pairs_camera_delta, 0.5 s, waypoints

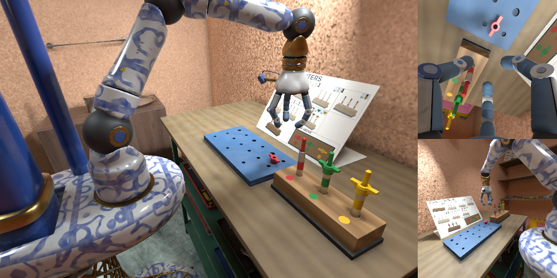R 231 -53 648, 6 89 45, 94 -20 27, 46, tips 0 -31 146, 26 15 146, -26 16 147. Base. Camera 456, -6 -89 -45

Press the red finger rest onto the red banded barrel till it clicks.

position x=-10 y=+42 z=+68 rotation rx=+0.5 ry=+1.9 rz=+0.7 grip=+1 thumb thumb_x=+0 thumb_y=+0 thumb_z=+0 index index_x=+0 index_y=+0 index_z=+0 middle middle_x=+0 middle_y=+0 middle_z=-1 | base forward=+0 left=+0 turn_left=+0.0
